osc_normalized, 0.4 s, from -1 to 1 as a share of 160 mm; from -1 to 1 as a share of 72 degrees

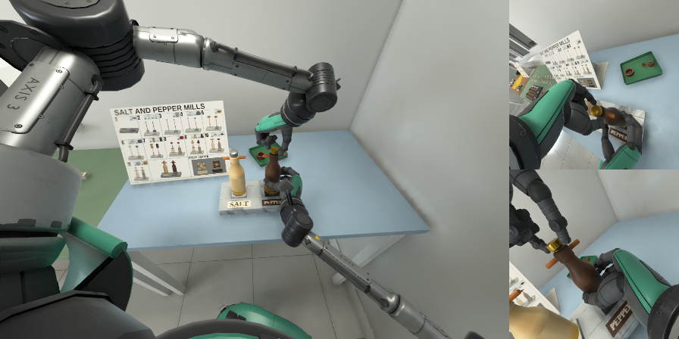R 500 122 114, 50 79 -35, 85 -52 5, 46, tips 15 14 124, 21 76 125, 5 75 125, -13 72 121, -28 90 109. L 500 129 225, 1 -1 -100, -38 -92 0, 17, tips 15 -24 124, 15 -70 125, 6 -43 74, -10 -40 66, -22 -39 59. Base. Head 21 40. Camera 113 30 530, 66 28 -70, 36 -93 -3

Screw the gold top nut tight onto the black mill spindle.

[0.000, 0.000, 0.000, 0.000, 0.000, 0.000, 0.34, 0.000, 0.000, 0.000, 0.000, 0.000, 0.000, 0.000, 0.000, 0.000, 0.000, 0.000, 0.000, 0.000, 0.000, 0.000, 0.000, 0.000, 0.000, 0.001, 0.000, 0.008, 0.70, -0.001, -0.016, 0.000, 0.001, 0.015, 0.000, 0.000, 0.000, 0.000, 0.000, 0.000, 0.000, 0.000, 0.000, 0.000, 0.000, 0.000, 0.000, 0.000, 0.000]
